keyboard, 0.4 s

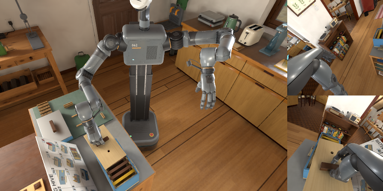R -210 892 478, 16 98 8, 33 2 -94, 6, tips 16 30 123, 25 60 125, 6 45 63, -14 43 57. L 320 644 599, 0 100 0, -9 0 100, 96, tips 17 13 122, 29 -106 123, 6 -107 125, -18 -107 121. Base. Camera 1088, 3 73 69, 100 -3 0

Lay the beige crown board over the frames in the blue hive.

R> d53 f12 s62 j1 x6 thumb 2 1 0
